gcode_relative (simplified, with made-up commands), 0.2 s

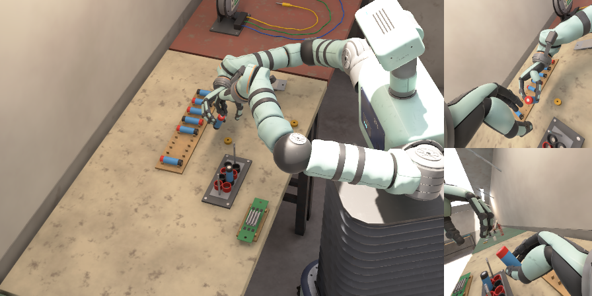R 480 -251 140, -11 92 -38, 96 19 19, 16, tips 13 24 104, 17 52 105, 3 53 105. L 450 -194 209, -1 0 -100, -71 70 1, 30, tips 13 -18 104, 17 -61 106, 3 -61 105. Base. Camera 625 1115 1422, -8 -70 -71, -99 16 -5

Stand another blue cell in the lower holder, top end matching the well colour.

T1 G91 G1 X-23.0 Y11.1 Z8.2 A11.9 B7.5 C-7.4 S1.0
T2 G91 G1 X-6.1 Y-20.5 Z-1.0 A0.1 B-0.3 C0.0 S30.0
